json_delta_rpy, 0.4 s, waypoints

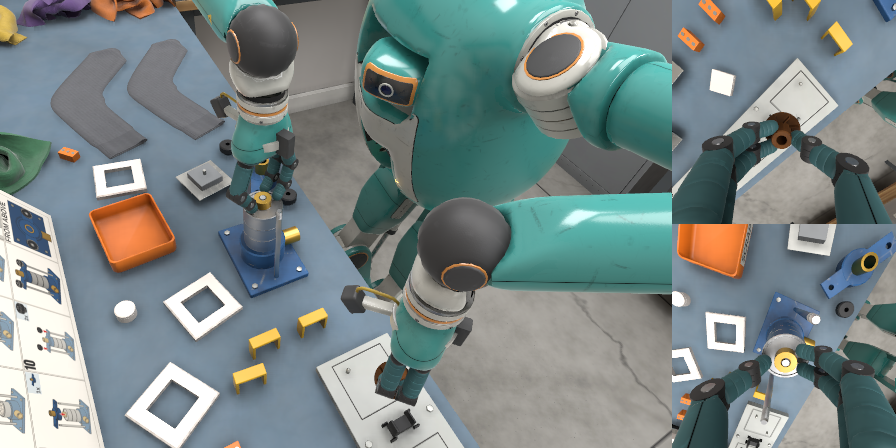R 389 101 141, 0 -1 -100, -88 -48 0, 26, tips 0 -22 145, 12 21 146, -12 21 146. L 336 398 122, 0 0 -100, -70 -71 0, 12, tips 0 15 145, 12 -14 146, -12 -14 146. Base. Camera 560 542 629, -38 -55 -75, -88 45 12

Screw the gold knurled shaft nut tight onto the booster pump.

{"right": {"position": {"x": -0.9, "y": 1.2, "z": -0.1}, "rotation": {"roll": 0.3, "pitch": 0.3, "yaw": 49.8}, "grip": 0.14, "thumb": {"thumb_x": 0.0, "thumb_y": 4.0, "thumb_z": 0.0}, "index": {"index_x": 0.0, "index_y": -4.3, "index_z": 0.0}, "middle": {"middle_x": 0.0, "middle_y": -4.0, "middle_z": 0.0}}, "left": {"position": {"x": -0.1, "y": 0.0, "z": -0.3}, "grip": 0.00, "thumb": {"thumb_x": 0.0, "thumb_y": -13.0, "thumb_z": -6.0}, "index": {"index_x": 0.0, "index_y": 10.0, "index_z": -3.9}, "middle": {"middle_x": 0.0, "middle_y": 9.0, "middle_z": -4.0}}, "base": {"forward": -0.1, "left": 0.2, "turn_left": 0.0}}
